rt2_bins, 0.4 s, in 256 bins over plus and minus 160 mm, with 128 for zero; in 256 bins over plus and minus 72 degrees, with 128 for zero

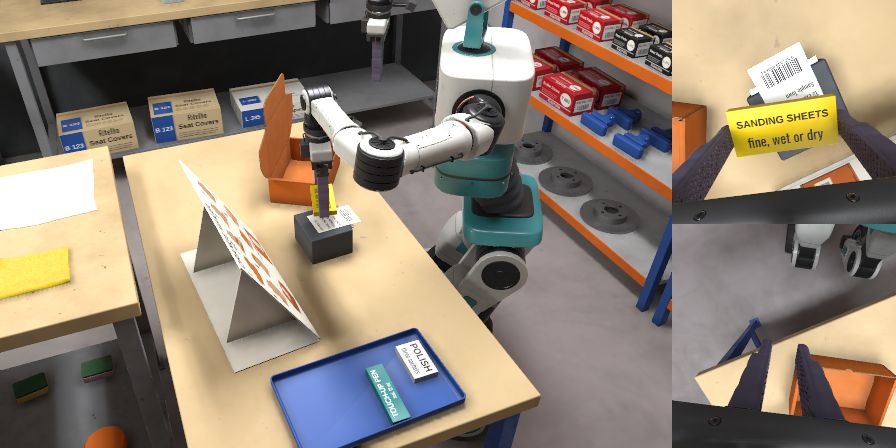R 321 -192 1072, 0 0 -100, 0 100 0, 28. L 399 236 931, -1 0 -100, -28 96 1, 118. Base. Camera 132 1460 1790, 15 -79 -60, -98 -18 -1

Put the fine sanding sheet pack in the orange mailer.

0 128 128 128 128 128 128 199 184 70 125 128 128 104 32 128 128 128
